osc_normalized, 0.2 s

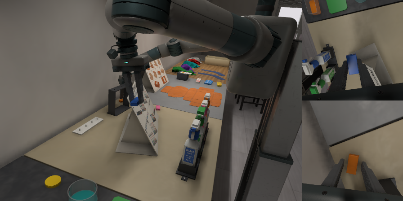R 800 -285 19, 14 -8 -99, -86 48 -16, 51. L 443 288 279, -19 -10 -98, 98 -3 -19, 28. Base. Camera 146 963 563, 31 -88 -36, -93 -36 9

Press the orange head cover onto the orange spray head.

[0.000, 0.003, -0.001, -0.001, 0.003, 0.000, 0.83, 0.000, 0.000, 0.000, 0.000, 0.000, 0.000, 1.00, 0.000, 0.000, 0.000]
